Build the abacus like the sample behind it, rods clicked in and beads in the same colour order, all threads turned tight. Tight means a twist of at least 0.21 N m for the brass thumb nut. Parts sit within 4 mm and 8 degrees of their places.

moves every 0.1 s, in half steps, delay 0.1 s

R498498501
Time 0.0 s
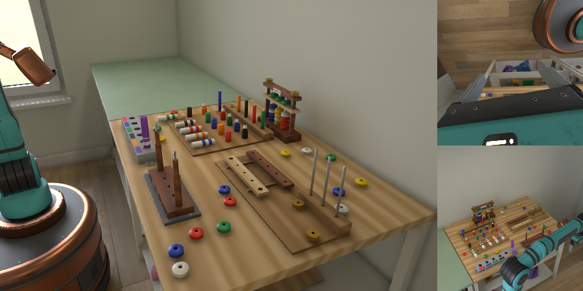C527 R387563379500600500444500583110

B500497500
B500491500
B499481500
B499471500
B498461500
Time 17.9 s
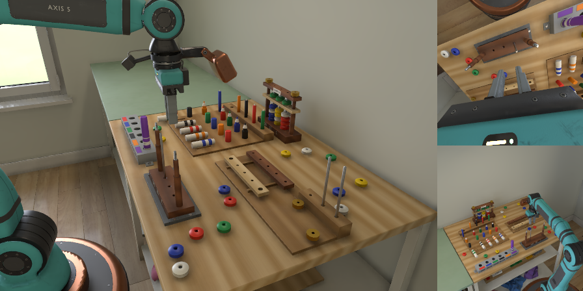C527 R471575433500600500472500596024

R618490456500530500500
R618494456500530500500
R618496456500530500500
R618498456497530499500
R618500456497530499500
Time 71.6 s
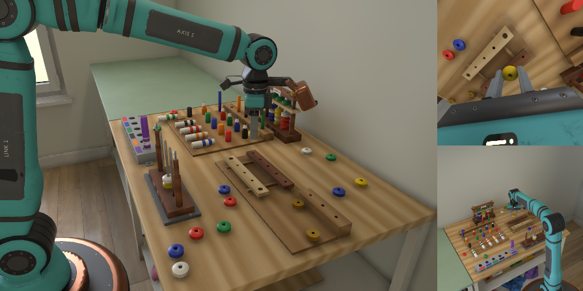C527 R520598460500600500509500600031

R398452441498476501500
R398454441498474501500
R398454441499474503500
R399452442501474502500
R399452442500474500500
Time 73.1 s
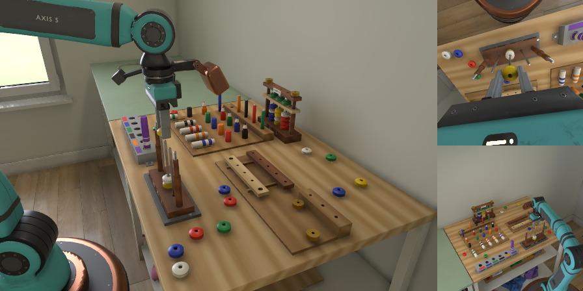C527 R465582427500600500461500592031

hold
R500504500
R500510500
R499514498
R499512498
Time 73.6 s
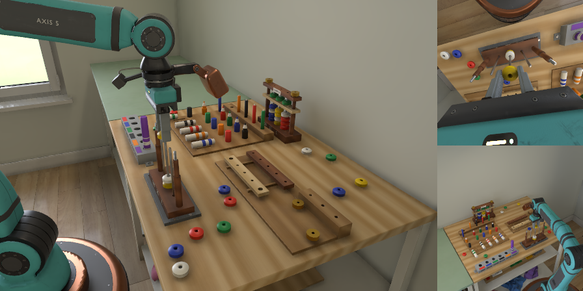C527 R465584427500600500461500592031

R499514498
R498516501
R498526501
R497536499
R497552499
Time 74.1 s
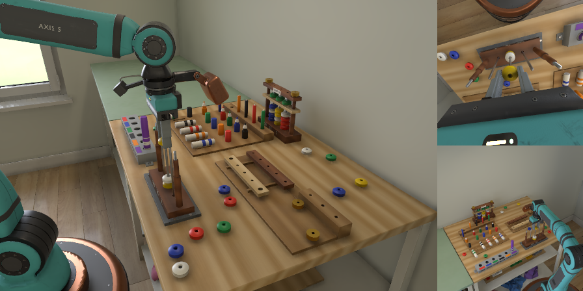C527 R465588427500600500461500592031

R497562499
R497566499
R499560498
R497546499
R498532501500500500510
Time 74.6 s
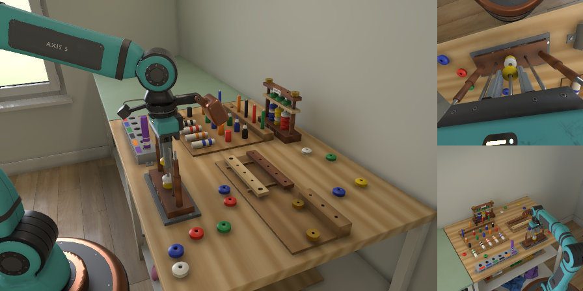C527 R465602426500600500461500592031

R498516501500500500507
hold
hold
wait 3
R499484498
R499466498
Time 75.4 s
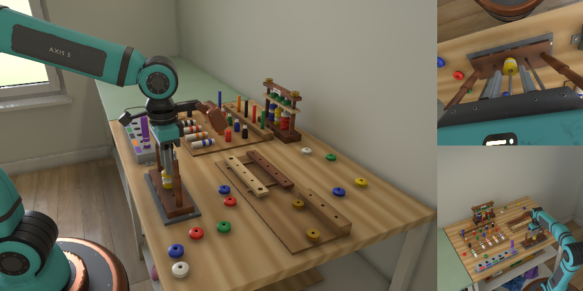C527 R465605427500600500461500592038

R497434499
R500408500
R511402500500496500500
R530414502500490500500
R572444504500476500500
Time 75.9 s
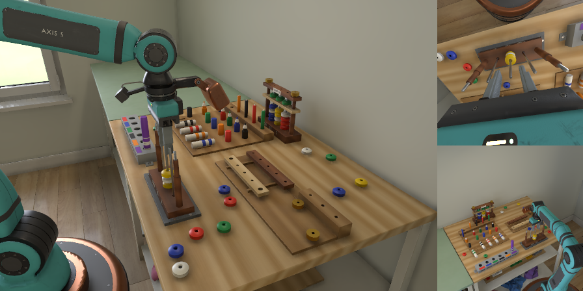C527 R466589427500600500460500592038

R611474507500464500500
R641502508500456500500
R652516510500452500500
R654522509500450500500
R654524509500450500508
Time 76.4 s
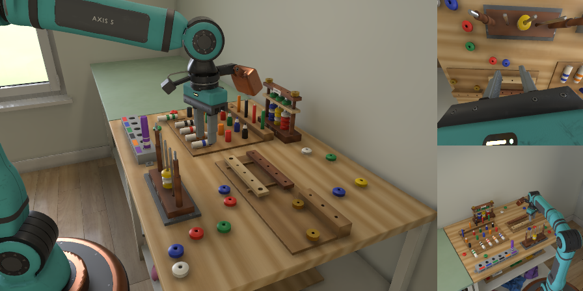C527 R493586429500600500435500576038

R654524509500450500500
R654524509500450500500
R655524511501450497500
R655524511501450497500
R655524511501452497500
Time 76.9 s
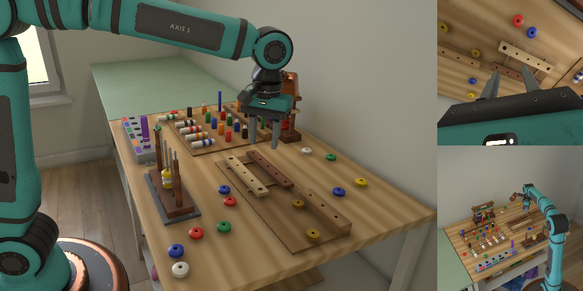C527 R529592431499600500410499544046

R654524509500452500500
R654524509499450498500
R654524509499450498500
R653524512499450498500
R651528512500452500500
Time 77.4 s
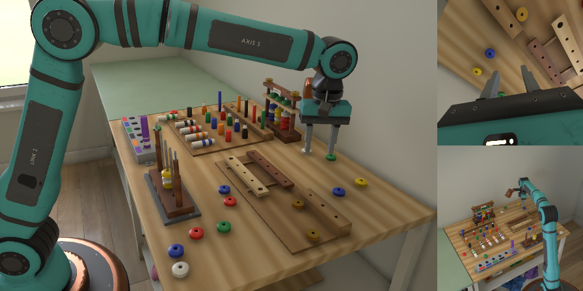C527 R564598433500600500400500507046

R640540512500454500500
R622554510499460498500
R587564505499472498500
R550564504499484498500
R520552502
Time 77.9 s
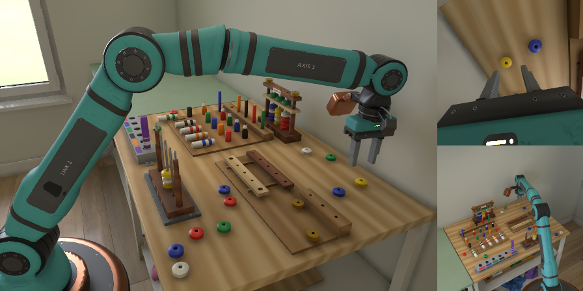C527 R592609435499600500403499476046

R505532502
R500516500
hold
hold
hold
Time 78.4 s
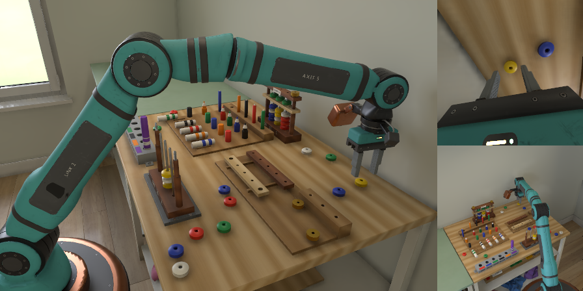C527 R594616435500600500403500475046

R496496501
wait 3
R496496501
hold
hold
R497506503
R497518503
R497530503
R496532501
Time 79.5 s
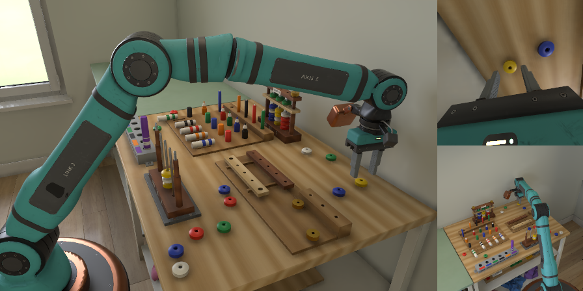C527 R593617436500600500403500475046

R496530501
R496522501
R498514501
hold
R498500501
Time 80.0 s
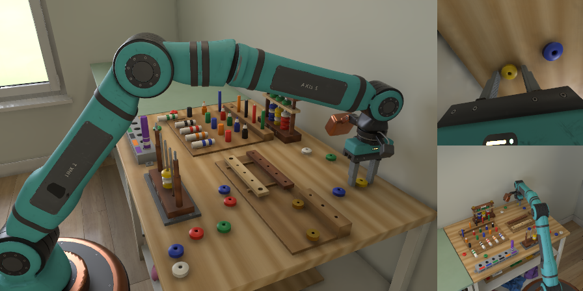C527 R593624436500600500403500475046

hold
R498498501500498500460
R498496501500498500460
R498496501500500500468
hold
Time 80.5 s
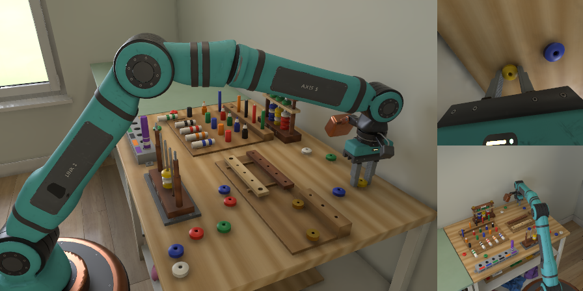C527 R593624436500600500403499474031

hold
hold
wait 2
R497484499
R493466498
R476436498502506499500
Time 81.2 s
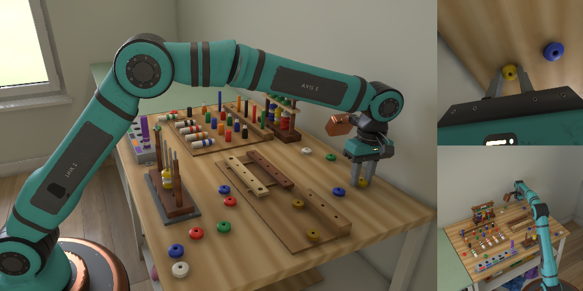C527 R593623436499600500403499474031

R453416498500514500500
R415412494500526500500
R383420493500536500500
R359434491500544500500
R351442491500546500500
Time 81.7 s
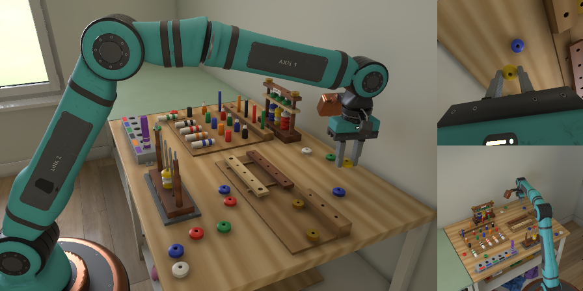C527 R577607435500600500400500492031

R351450491500548500500
R351452491500548500500
R348452490500548500500
R348452490500548500500
R348452490501548502500
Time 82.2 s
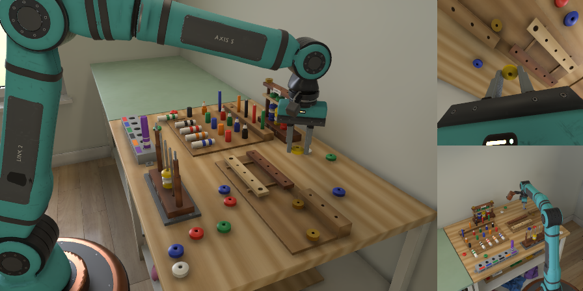C527 R544596432501600500404501529031

R350452489501546502500
R350452489501546502500
R348452490500546500500
R348452490500548500500
R348452490500548500500
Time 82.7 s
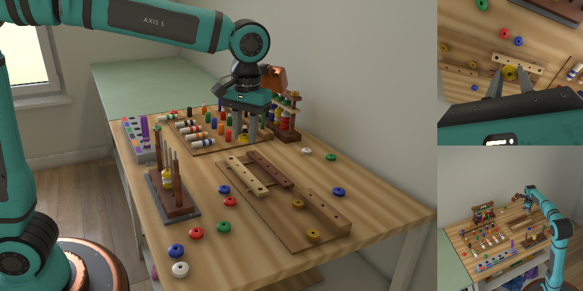C527 R510586430500600500421500562031

R350452489501548502500
R351454491499546503500
R357462491499544503500
R368476492498540501500
R396502494500532500500
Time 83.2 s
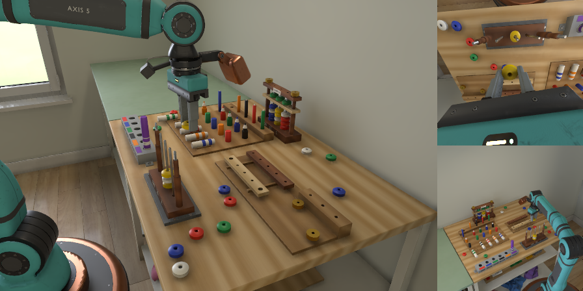C527 R477577428500600500449500586031

R428524496500522500500
R463532498501512502500
R484526497
R496514499
R499506498
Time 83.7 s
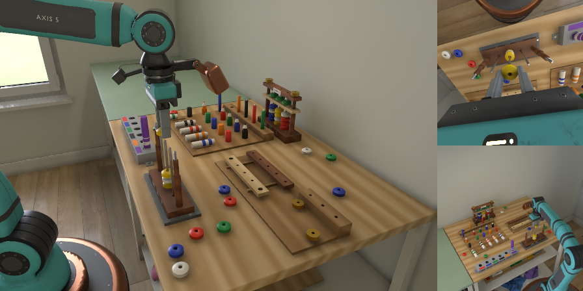C527 R465581427500600500461500592031

hold
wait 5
R499500498
hold
hold
hold
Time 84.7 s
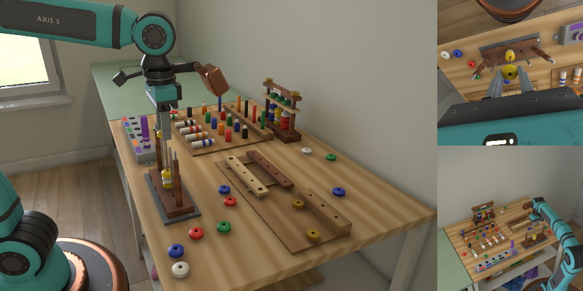C527 R465582427499600500461500592031

R500502500
R500508500
R500512500
R500512500
R499514498
R497516499
